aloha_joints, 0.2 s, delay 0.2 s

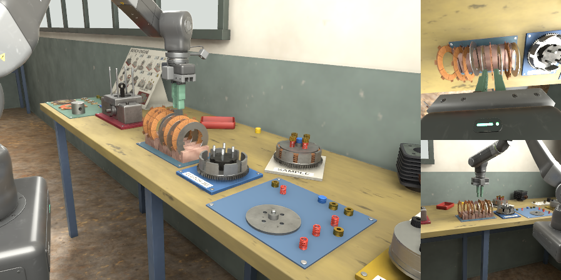R joints -45 50 67 0 63 30, 532 376 150, 0 0 -100, 25 -97 0, 14. Torso joints 472. Base. Camera 215 -562 360, 39 87 -31, 91 -41 2
[-0.781, 0.879, 1.162, -0.003, 1.098, 0.528, 0.12, 0.472, 0.000, 0.000, 0.000]

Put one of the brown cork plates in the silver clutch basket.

[-0.779, 0.887, 1.170, -0.003, 1.083, 0.527, 0.12, 0.472, 0.000, 0.000, 0.000]
